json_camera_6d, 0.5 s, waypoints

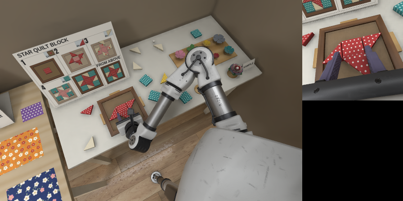R -128 61 800, -38 -44 82, 89 -41 20, 51. Base. Camera 814, 3 -39 -92
{"arm": {"position": [-0.128, 0.061, 0.800], "rotation": [-0.249, -0.801, -0.544, 0.891, -0.410, 0.196], "gripper": 0.051}, "base": [0.000, 0.000, 0.000]}

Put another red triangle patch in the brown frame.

{"arm": {"position": [-0.129, 0.065, 0.814], "rotation": [-0.249, -0.801, -0.544, 0.891, -0.410, 0.195], "gripper": 0.045}, "base": [0.000, 0.000, 0.000]}
